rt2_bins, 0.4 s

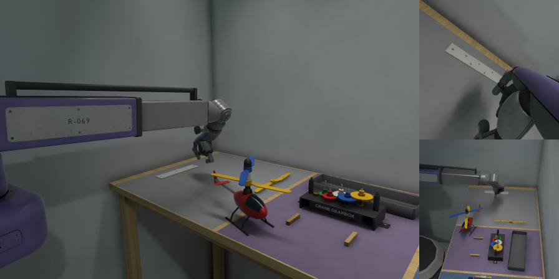R 798 28 65, 3 -5 -100, 37 93 -4, 26, tips 16 17 107, 16 79 105, 6 37 86, -9 31 78, -18 33 70. Base. Camera -100 -628 399, 80 56 -22, 57 -82 -3

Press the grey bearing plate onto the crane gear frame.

0 134 203 118 132 132 157 184 128 128 128 128 128 128 128 128 128 128 128 128 128 128 128 128 128 128
